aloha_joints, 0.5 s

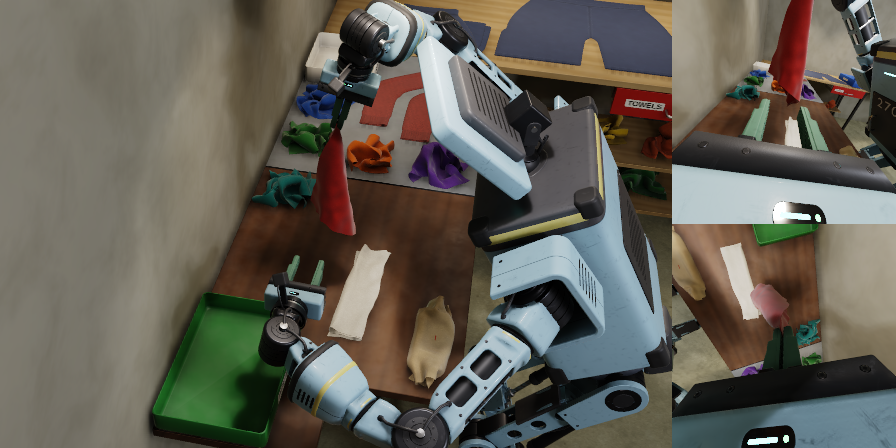R joints 160 8 -85 67 -68 107 -26, 503 -19 425, 22 1 -98, 98 0 22, 2. L joints 83 56 -49 95 -26 62 -80, 518 178 208, -3 -100 -2, -100 3 -1, 40. Torso joints 352. Base. Camera 260 1348 1387, 13 -74 -67, -98 -20 3
[1.442, 0.973, -0.850, 1.660, -0.455, 1.089, -1.390, 0.36, 2.785, 0.139, -1.475, 1.177, -1.194, 1.872, -0.449, 0.02, 0.352, 0.000, 0.000, 0.000]

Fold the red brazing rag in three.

[1.442, 0.973, -0.850, 1.660, -0.455, 1.089, -1.390, 0.36, 2.785, 0.139, -1.475, 1.178, -1.195, 1.872, -0.449, 0.00, 0.352, 0.000, 0.000, 0.000]
